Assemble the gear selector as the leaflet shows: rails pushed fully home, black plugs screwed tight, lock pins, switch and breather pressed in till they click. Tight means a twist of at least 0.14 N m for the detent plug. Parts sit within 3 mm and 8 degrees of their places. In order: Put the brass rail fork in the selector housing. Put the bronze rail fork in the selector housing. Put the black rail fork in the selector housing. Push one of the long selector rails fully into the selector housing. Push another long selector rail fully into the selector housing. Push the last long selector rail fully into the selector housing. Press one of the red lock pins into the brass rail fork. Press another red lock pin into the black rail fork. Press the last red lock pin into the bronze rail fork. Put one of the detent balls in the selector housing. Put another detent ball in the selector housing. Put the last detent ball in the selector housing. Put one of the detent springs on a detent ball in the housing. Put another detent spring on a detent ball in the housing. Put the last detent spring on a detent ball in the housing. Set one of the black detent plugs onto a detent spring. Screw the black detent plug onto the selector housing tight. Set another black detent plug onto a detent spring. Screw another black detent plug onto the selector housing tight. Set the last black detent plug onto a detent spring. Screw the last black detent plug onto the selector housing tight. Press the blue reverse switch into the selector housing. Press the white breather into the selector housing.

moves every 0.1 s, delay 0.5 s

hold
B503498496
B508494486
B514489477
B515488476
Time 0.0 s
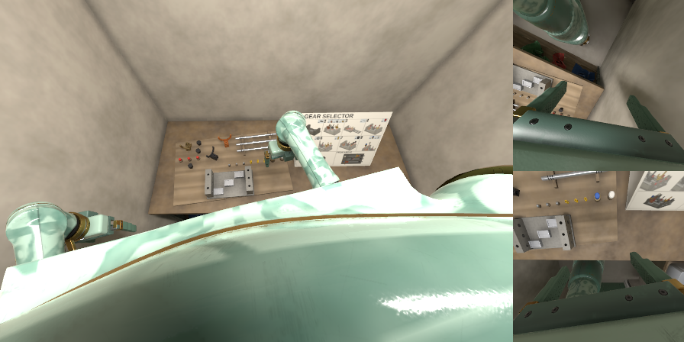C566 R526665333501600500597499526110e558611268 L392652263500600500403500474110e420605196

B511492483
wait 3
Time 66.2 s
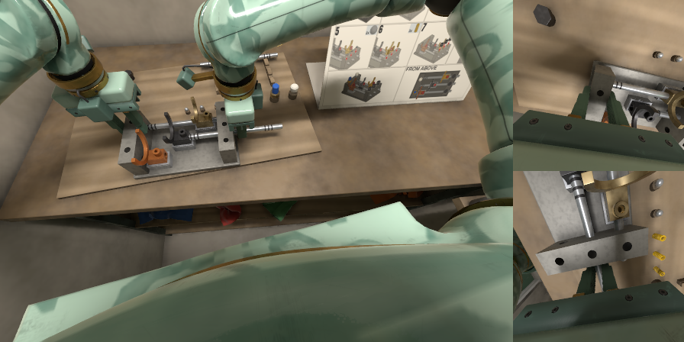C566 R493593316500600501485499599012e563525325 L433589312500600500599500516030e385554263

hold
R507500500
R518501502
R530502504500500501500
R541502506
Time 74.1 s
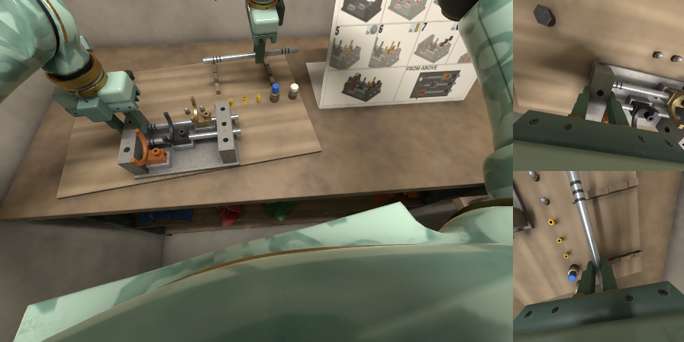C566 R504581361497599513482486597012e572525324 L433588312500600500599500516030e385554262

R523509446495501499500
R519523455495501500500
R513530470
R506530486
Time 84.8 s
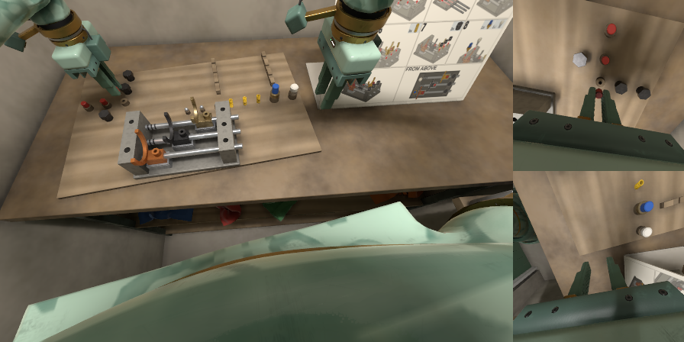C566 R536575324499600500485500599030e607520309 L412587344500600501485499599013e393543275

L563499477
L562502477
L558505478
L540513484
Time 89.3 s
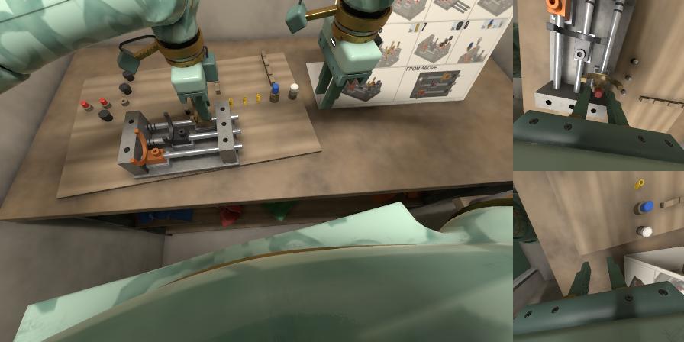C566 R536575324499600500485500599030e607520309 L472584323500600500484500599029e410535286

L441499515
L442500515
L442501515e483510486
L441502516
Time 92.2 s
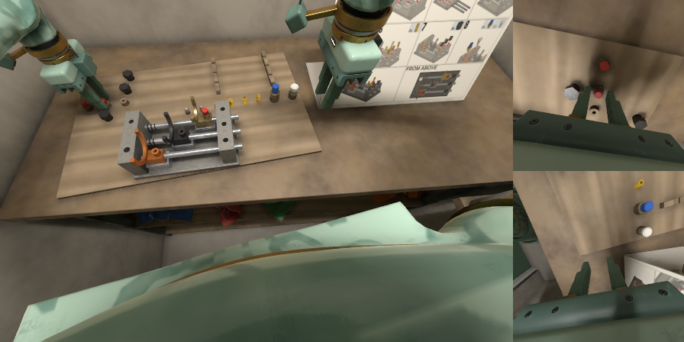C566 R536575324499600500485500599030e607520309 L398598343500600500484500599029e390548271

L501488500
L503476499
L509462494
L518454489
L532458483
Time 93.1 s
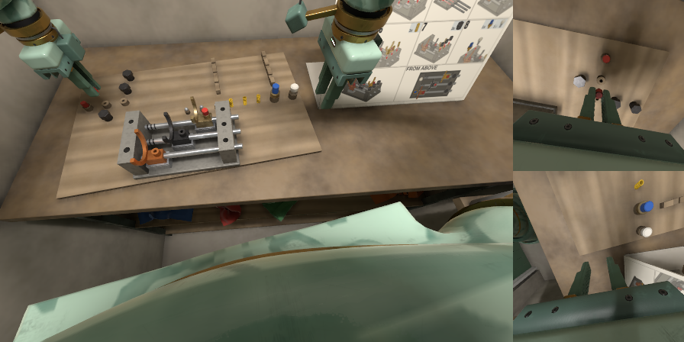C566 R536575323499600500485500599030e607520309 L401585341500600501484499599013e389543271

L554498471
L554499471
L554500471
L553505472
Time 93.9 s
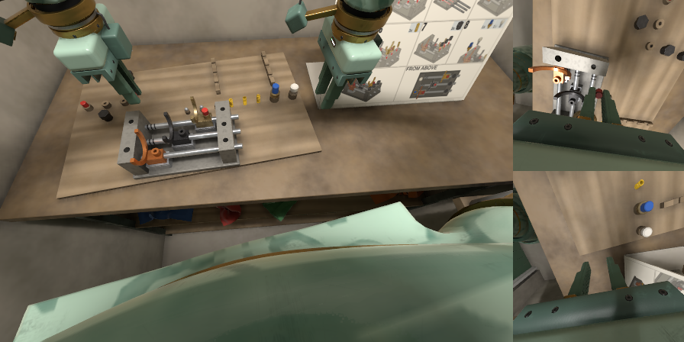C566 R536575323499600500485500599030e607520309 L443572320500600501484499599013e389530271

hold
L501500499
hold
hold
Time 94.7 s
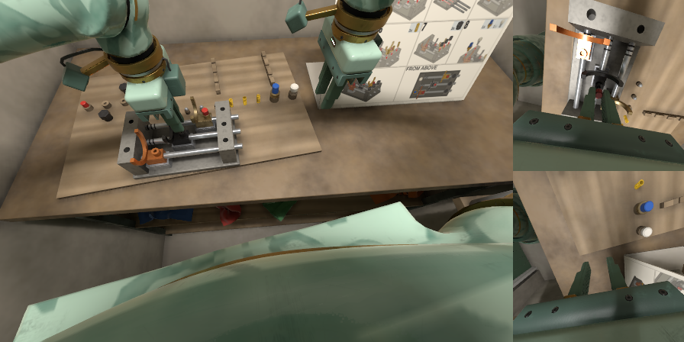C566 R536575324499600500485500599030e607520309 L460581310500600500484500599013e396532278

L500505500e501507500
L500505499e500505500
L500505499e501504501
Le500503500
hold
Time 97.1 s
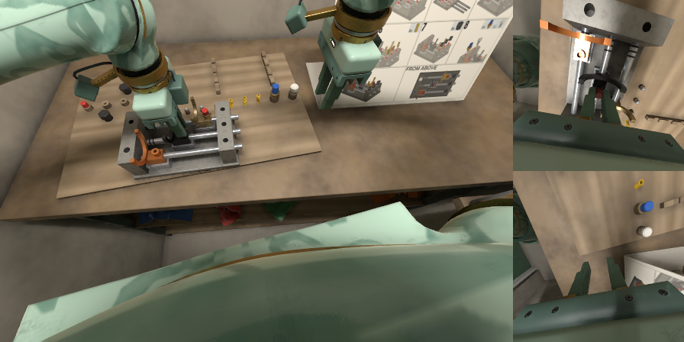C566 R536575323499600500485500599030e607520309 L460585310500600500484500599013e396536277

hold
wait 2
L500494500
L500482500
L489477504
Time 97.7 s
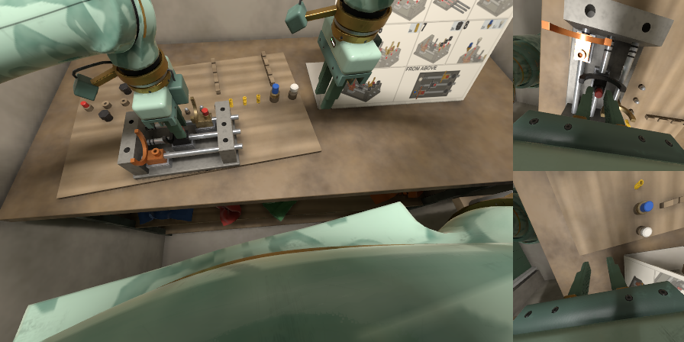C566 R536575324499600500485500599030e607520309 L460585310500600500484500599029e396536278

L469480512
L452488519
L445494522e479508481
L442497523
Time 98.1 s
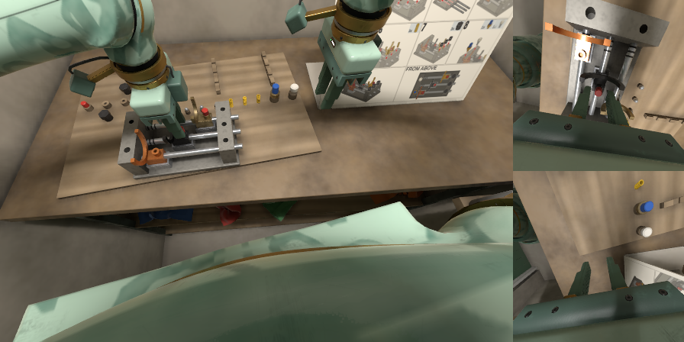C566 R536575324499600500485500599030e607520309 L460582311500600500484500599029e396534278

L442499524500500500500
L442500524
L441502524
L441505524
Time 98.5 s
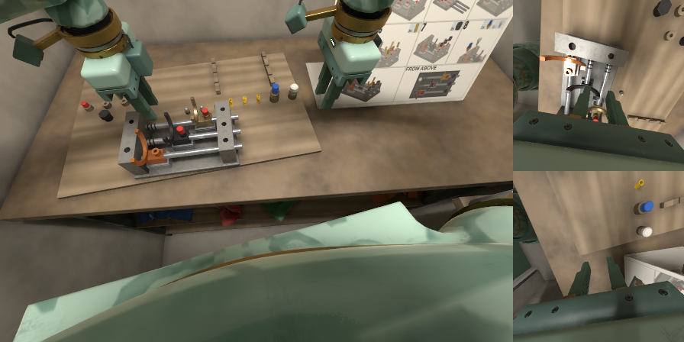C566 R536575324499600500485500599030e607520309 L445575317500600500484500599029e391530273

L442509524
L446517522
L450526521
L462531516
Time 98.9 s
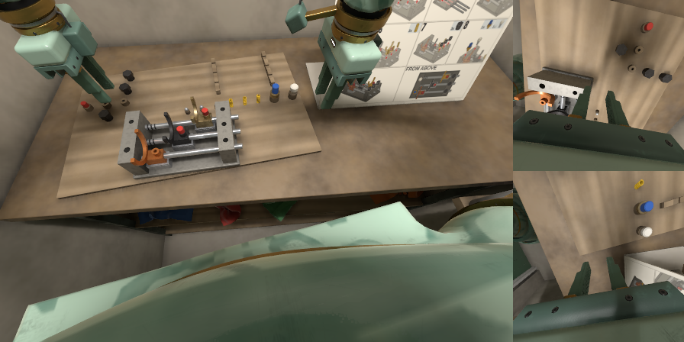C566 R536575324499600500485500599030e607520309 L419574327501600500484500599029e384534266

L479531508
L492523503
L498510501
hold
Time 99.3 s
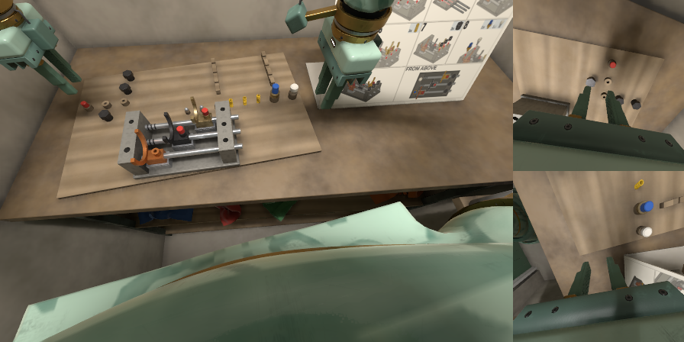C566 R536575324499600500485500599030e607520309 L394580337501600499484501599029e384538266

L501500500
hold
hold
L500506499
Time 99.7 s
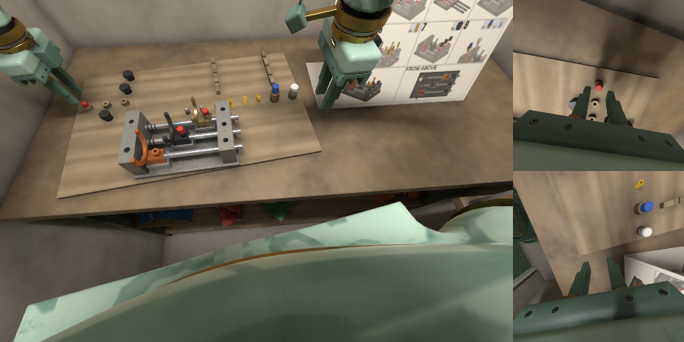C566 R536575324499600500485500599030e607520309 L386591340501600500484500599029e387544269

L500512499
L500514500
L500513500
L501508499
hold
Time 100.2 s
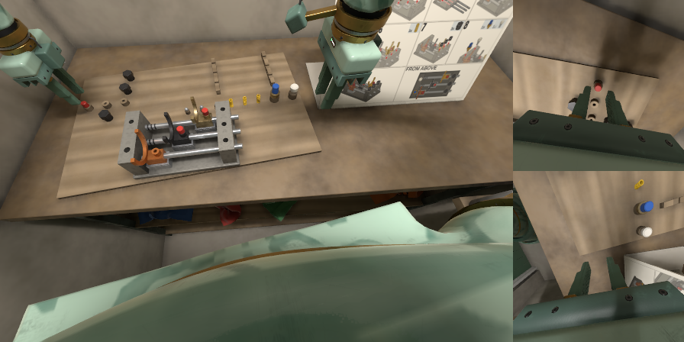C566 R536575324499600500485500599030e607520309 L386592341500600500484500599029e387545269

hold
L500499500500500500471
hold
hold
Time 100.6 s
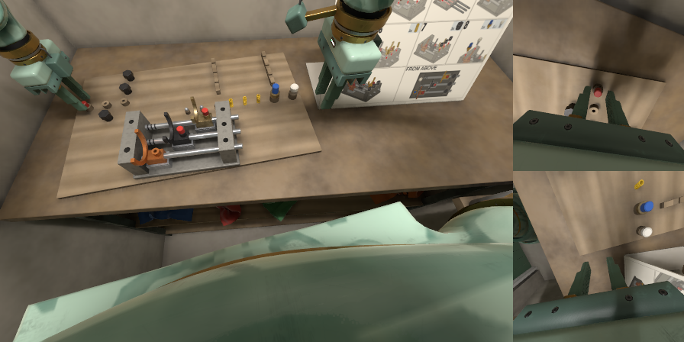C566 R536575324499600500485500599030e607520309 L386597340500600500484500599029e388548268

hold
L500497499
L501487499
L503474498
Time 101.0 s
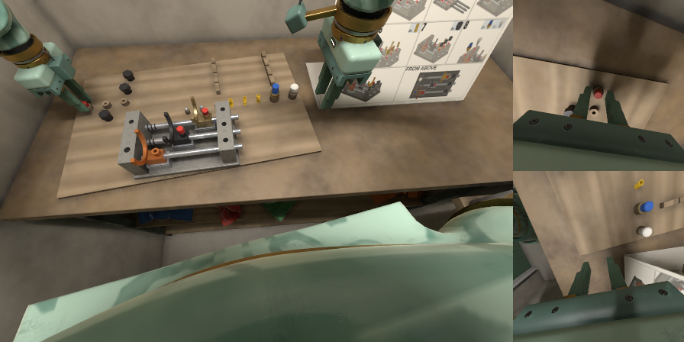C566 R536575324499600500485500599030e607520309 L386598340500600500484500599014e388548268

L512461491
L522454484
L534460476
L543470470
L548479466
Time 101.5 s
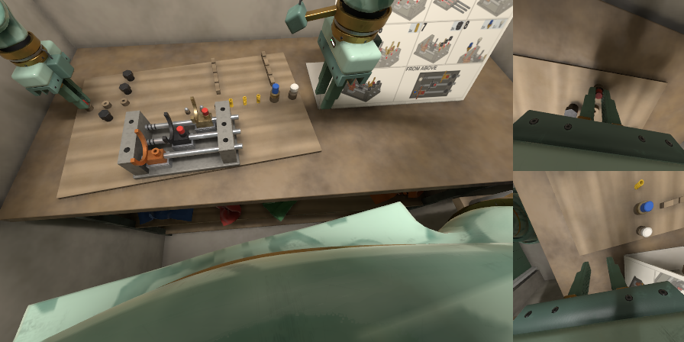C566 R536575324499600500485500599030e607520309 L386596340500600500484500599013e387547268

L550486464
L551491464
L552495464
L553498463
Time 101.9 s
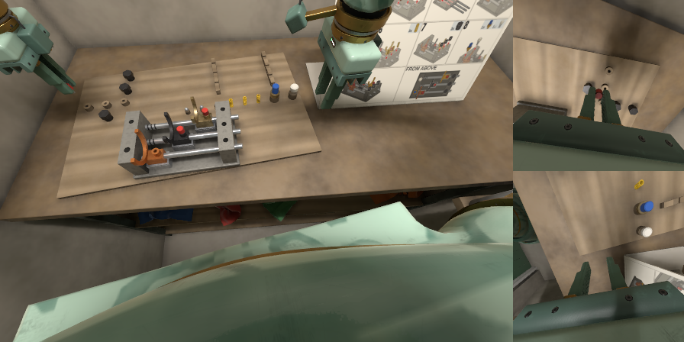C566 R536575324499600500485500599030e607520309 L395579334499600501484499599013e383539264

L553501463
L551508465
L546516468
L532521477
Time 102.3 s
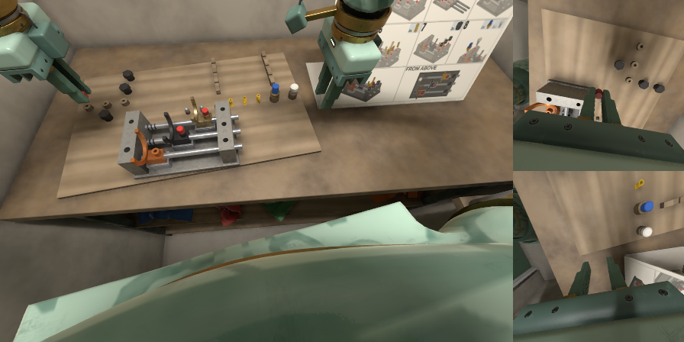C566 R536575324499600500485500599030e607520309 L417572320499600501484499599013e379532260

L517522487
L507514495
L502504499
L501500499
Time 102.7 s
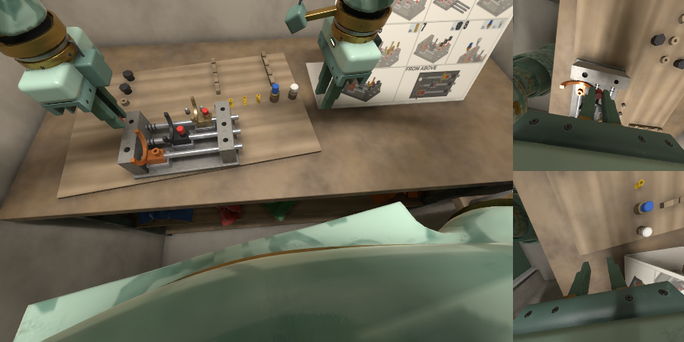C566 R536575324499600500485500599030e607520309 L439573304499600501484499599013e382529263

hold
hold
L500502500
L500504500500501501500
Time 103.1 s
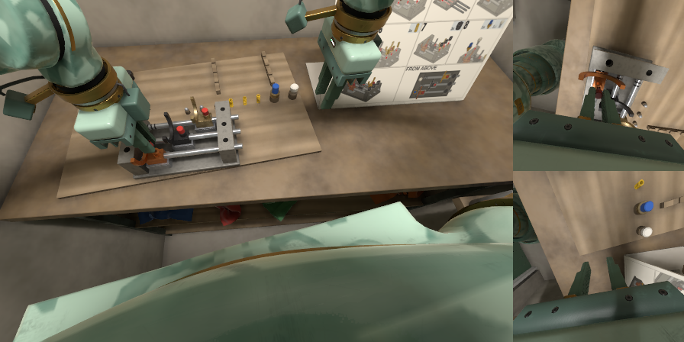C566 R536575324499600500485500599030e607520309 L448581298500600500484500599013e384533266

L500505500
L500505499
L500505499
L500505499
L500504499
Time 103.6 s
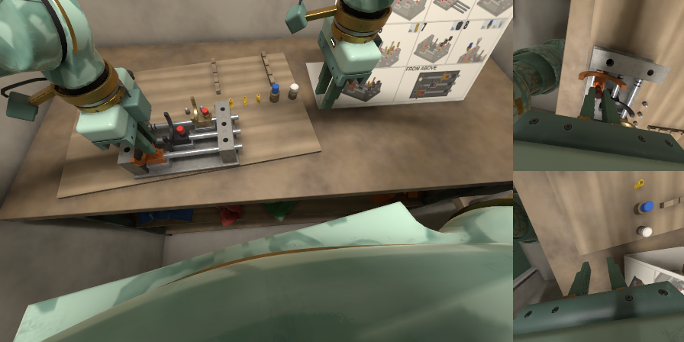C566 R536575324499600500485500599030e607520309 L449582298500600500484500599013e384533266

hold
hold
L500505499e500508500
L500508499
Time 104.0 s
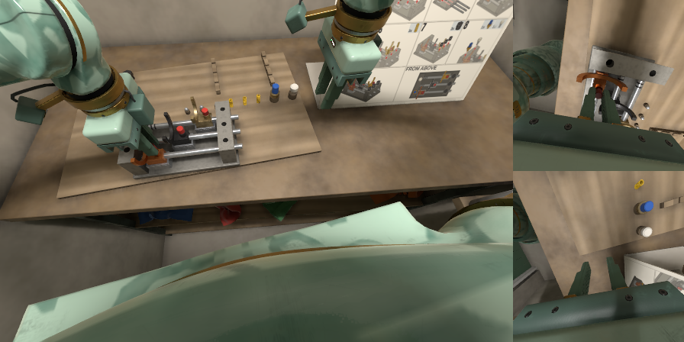C566 R536575324499600500485500599030e607520309 L449584298499600500485500599013e384534266

L500509499
L500511499
L500508499
L500509499
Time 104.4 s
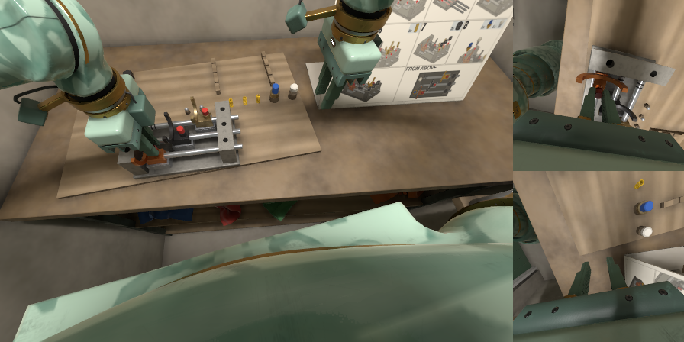C566 R536575324499600500485500599030e607520309 L448584298499600500485500599013e384535267

hold
hold
L500503499
L500498499
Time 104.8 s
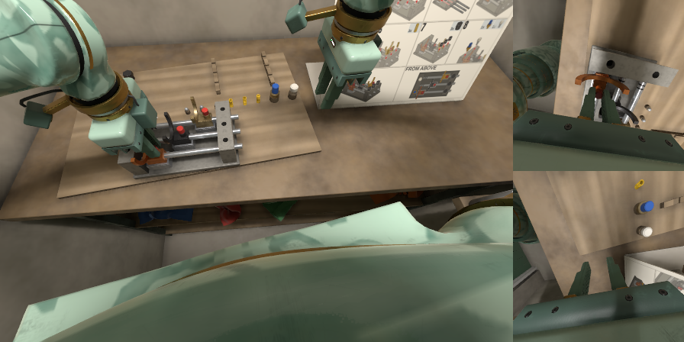C566 R536575324499600500485499599030e607520309 L448586298499600500485499599013e384537267

L500497499
hold
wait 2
L500498499500500500510
hold
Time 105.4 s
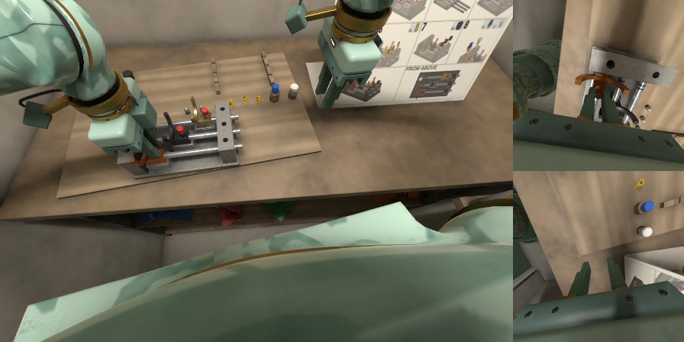C566 R536575323499600500485500599030e607520309 L449585298499600500485500599013e384536266

L501497500
L501487501
R500500500 L503477505
L514477523
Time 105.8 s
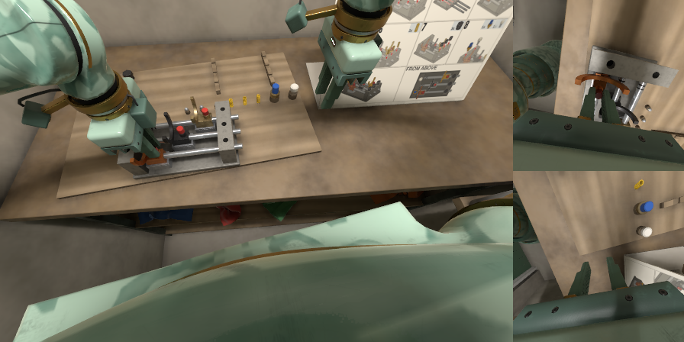C566 R536575324499600500485500599030e607520309 L449585298499600500485500599013e384536266

L525482542
L531490552
L533497554501500499500
L533502554e547510530
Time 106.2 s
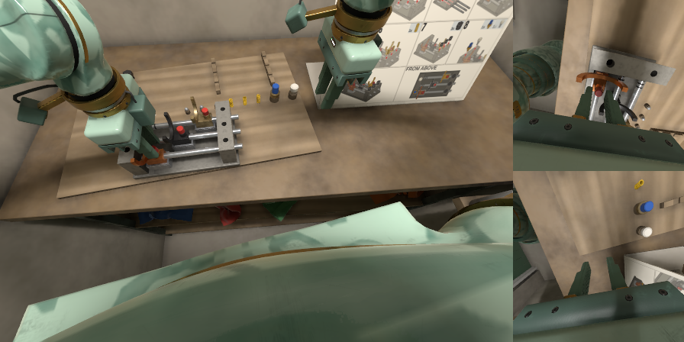C566 R536575324499600500485500599030e607520309 L449582298499600500485500599023e385534267

L531507553
L527524545
L521539534
L511541519
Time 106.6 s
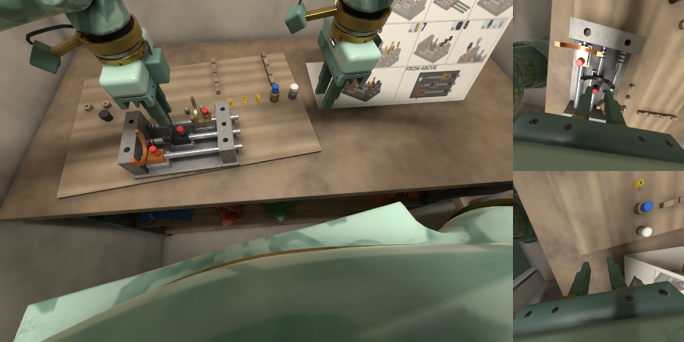C566 R536575324499600500485500599030e607520309 L458575314499600499485501599023e396528278

L504533507
L500518501
L500506500
hold
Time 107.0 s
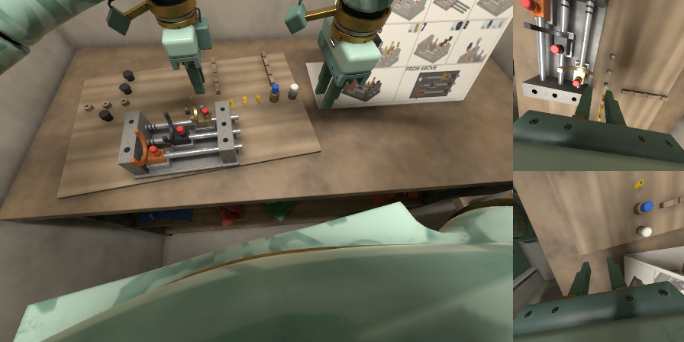C566 R536575324499600500485500599030e607520309 L471579336500600499485501599023e417534289

hold
L500511499
L499520499500499499500
L499514499
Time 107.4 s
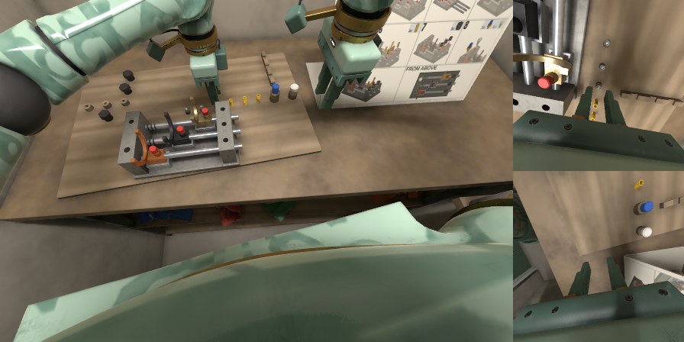C566 R536575324499600500485500599030e607520309 L474593342500600500485500599023e423543291

L500504499
hold
hold
L500499500500500500477
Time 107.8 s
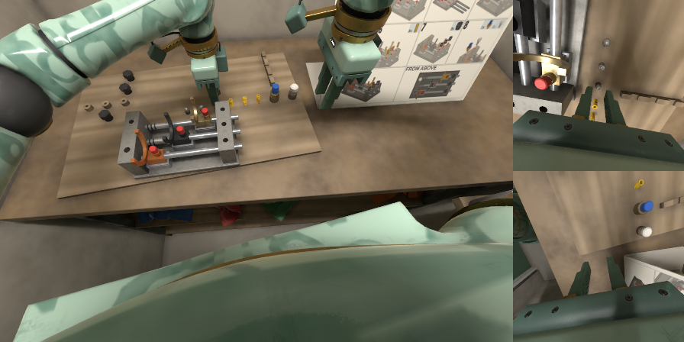C566 R536575324499600500485500599030e607520309 L474595342500600500485500599023e423545291

hold
hold
hold
L500498499
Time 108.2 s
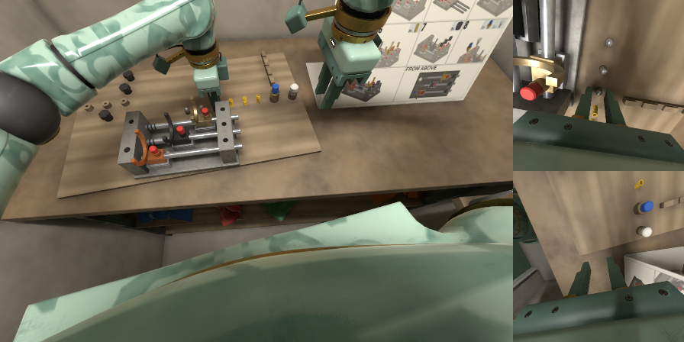C566 R536575324499600500485500599030e607520309 L474599342501600500484500599023e423547290

L500490499
L500478498
L502465494
L506457487
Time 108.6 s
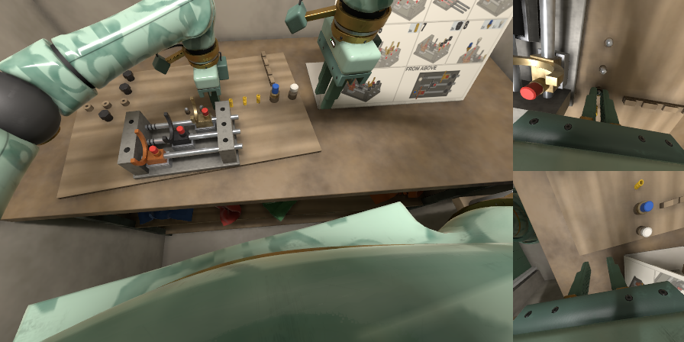C566 R536575324499600500485500599030e607520309 L474599342501600500484500599009e423547290

L513466473
L517481463
L515494466
L511503475
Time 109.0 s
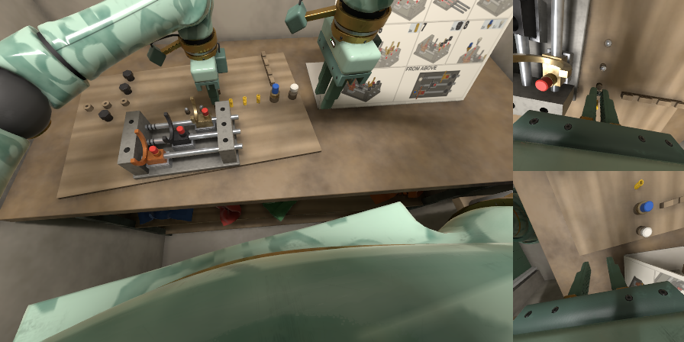C566 R536575324499600500485500599030e607520309 L474592341501600501484500599008e422544290

L506504487
hold
L501499499500500500500
hold
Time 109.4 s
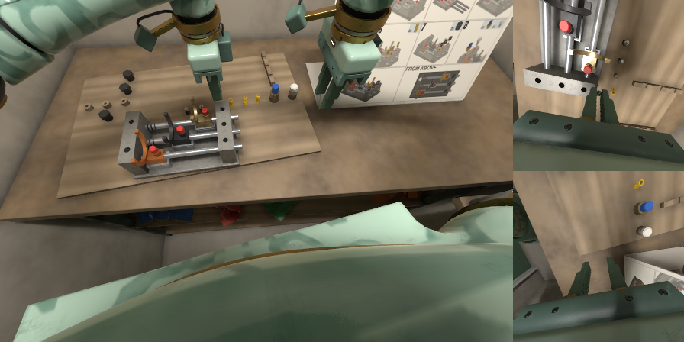C566 R536575324499600500485500599030e607520309 L479580329501600501484499599008e419534290

L500500500
L500504500
L501508500500500501500
L501506500
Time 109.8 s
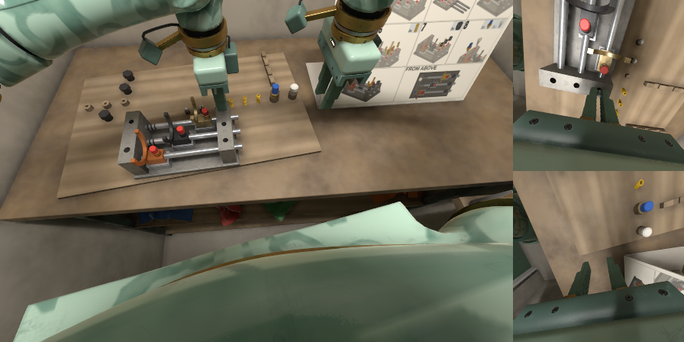C566 R536575324499600500485500599030e607520309 L482581325501600500484500599008e418533290

hold
hold
L500500499500500500514
hold
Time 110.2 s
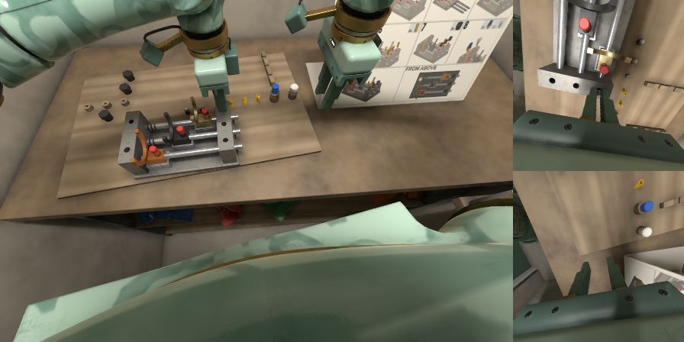C566 R536575324499600500485500599030e607520309 L482582325501600500484500599008e418534290

hold
hold
L499497500
L496487503e498496499
L489477509
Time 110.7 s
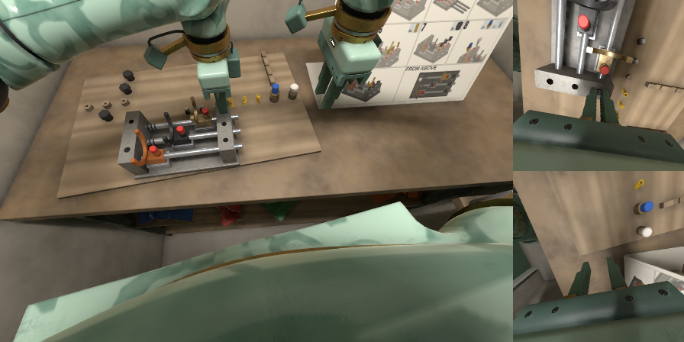C566 R536575324499600500485500599030e607520309 L482583325500600500484500599017e419534290

L474477522
L461487532
L463515530
L474540521
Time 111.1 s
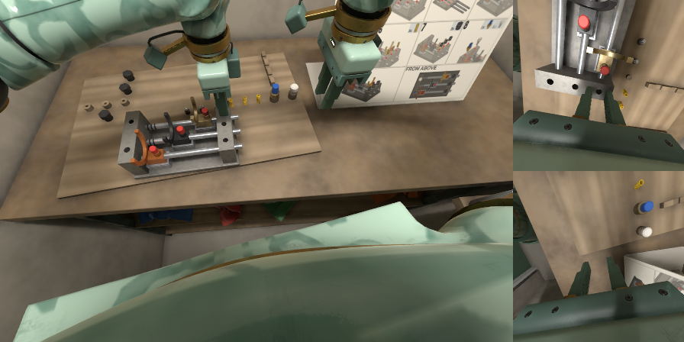C566 R536575324499600500485500599030e607520309 L482583325500600500484500599022e419534290

L486545511
L495535503
L499519500
L501506500501500500500
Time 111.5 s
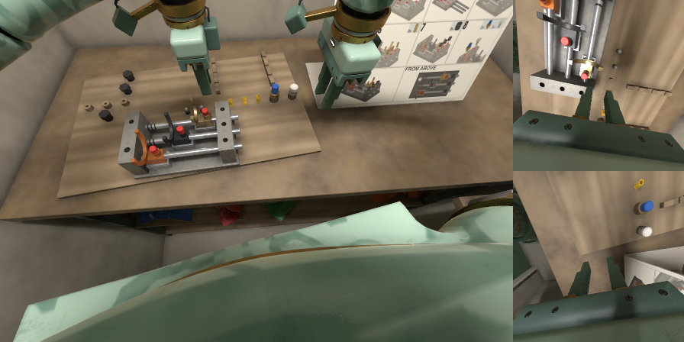C566 R536575324499600500485500599030e607520309 L471575334500600500484500599022e416531289

L501501499
hold
L500501499
L500510499
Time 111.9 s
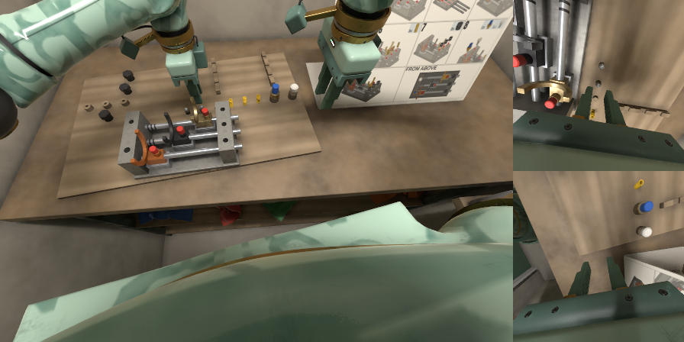C566 R536575324499600500485500599030e607520309 L464592340500600500484500599022e414543288

L500518499
L500514499
hold
hold
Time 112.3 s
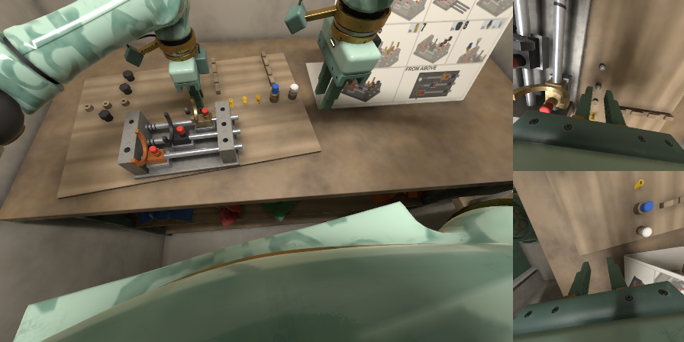C566 R536575324499600500485500599030e607520309 L464593340500600501484499599022e414544287

hold
L500500500500500499478
hold
hold
